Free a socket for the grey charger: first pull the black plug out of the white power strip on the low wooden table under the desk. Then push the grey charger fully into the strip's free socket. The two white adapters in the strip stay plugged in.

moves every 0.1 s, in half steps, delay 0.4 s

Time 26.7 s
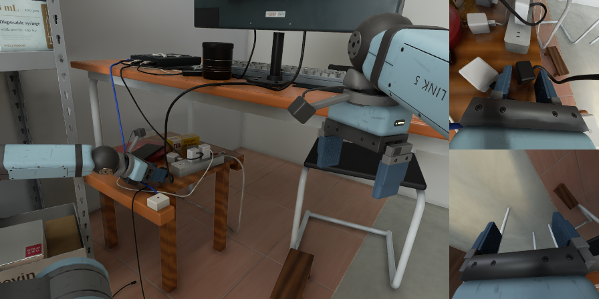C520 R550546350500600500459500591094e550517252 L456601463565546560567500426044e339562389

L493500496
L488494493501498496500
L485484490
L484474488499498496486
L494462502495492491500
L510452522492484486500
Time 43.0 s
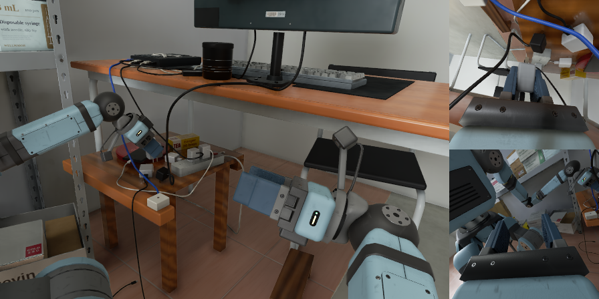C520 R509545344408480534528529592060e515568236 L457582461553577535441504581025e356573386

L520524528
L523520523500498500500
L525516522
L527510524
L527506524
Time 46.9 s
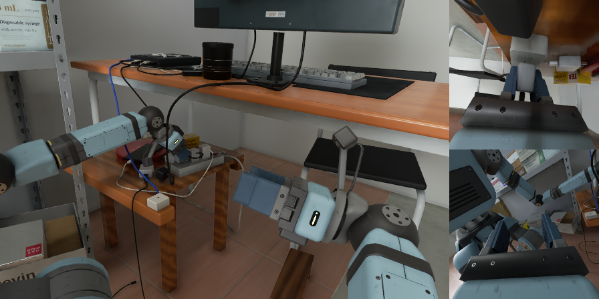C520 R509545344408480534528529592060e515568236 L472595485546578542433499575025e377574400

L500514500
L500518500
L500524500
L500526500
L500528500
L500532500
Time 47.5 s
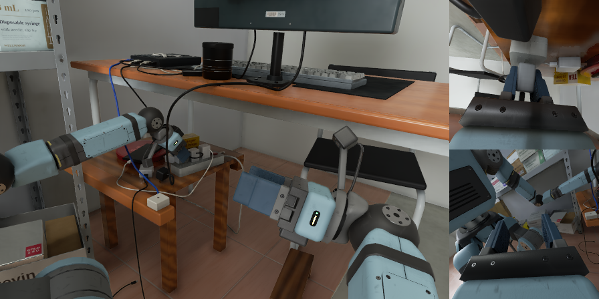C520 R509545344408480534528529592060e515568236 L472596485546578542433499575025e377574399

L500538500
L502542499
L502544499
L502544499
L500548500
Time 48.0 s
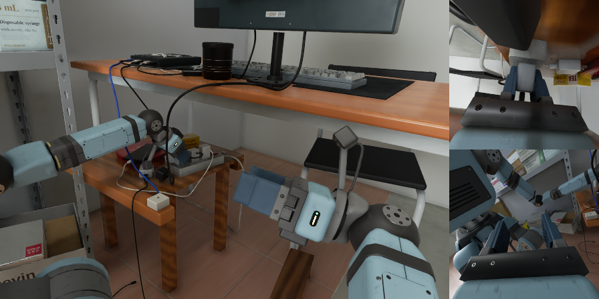C520 R509545343408480534528529592060e515568236 L472597485547577543433499575025e377574399

hold
hold
L500516500
L502522499
L502512499
L501504498
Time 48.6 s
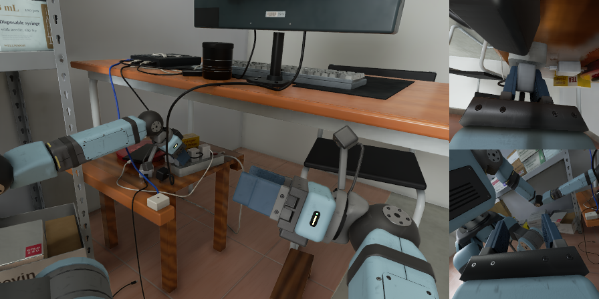C520 R509545343408480534528528592060e515568236 L472598485547577543433499574025e377574399

L499502498
hold
hold
L500500500498500501519
hold
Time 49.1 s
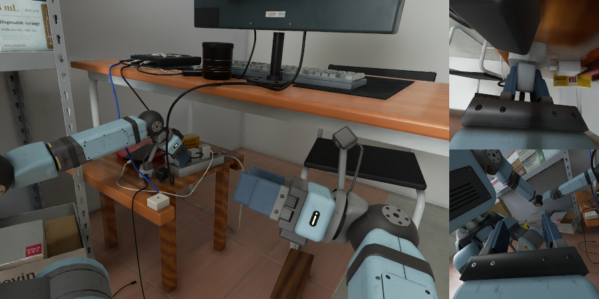C520 R509545344408480534528529592060e515568236 L472598485546578542433499574025e377574399

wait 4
L499500498
L497494497
L494488493
L486476487
L478468479
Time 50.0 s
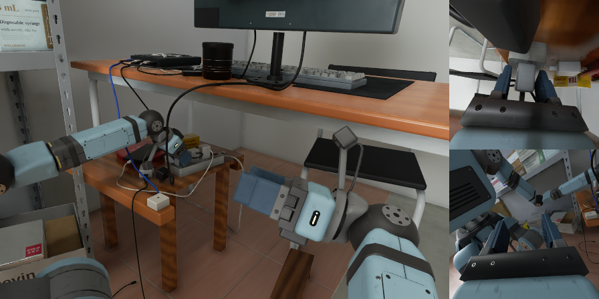C520 R509545344408480534528529592060e515568236 L472598485546578542433499574044e377574399

L467464470
L458466462
L450466454
L446468447
L442468441
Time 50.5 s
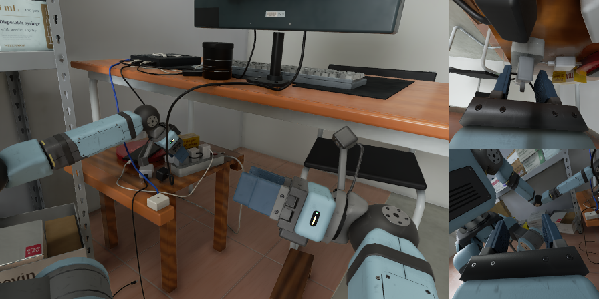C520 R509545344408480534528529592060e515568236 L468591481546578542433499574044e371573397

L444470439
L447472436
L450474439
L462480454
L475490472
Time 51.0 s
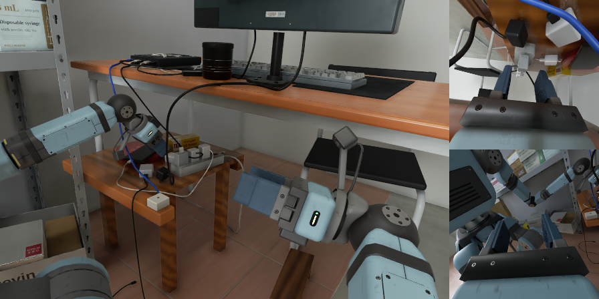C520 R509545344408480534528529592060e515568236 L453582467546578542433499574044e355572386

L488496487
hold
hold
hold
hold
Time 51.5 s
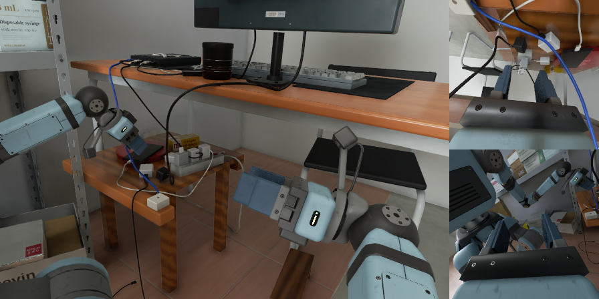C520 R509545344408480534528529592060e515568236 L443576454546578542433499574044e345570377

hold
hold
hold
hold
hold
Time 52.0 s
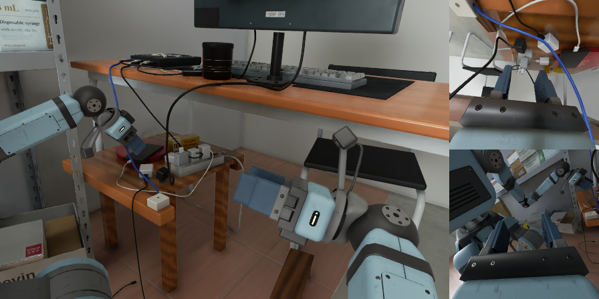C520 R509545344408480534528529592060e515568236 L443576454546578542433499574044e345570377

hold
hold
hold
hold
hold
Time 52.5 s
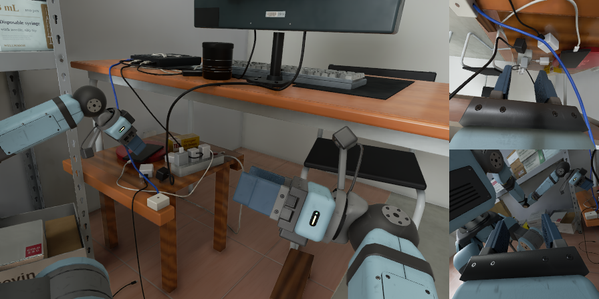C520 R509545344408480534528529592060e515568236 L443576454546578542433499574044e345570377

done
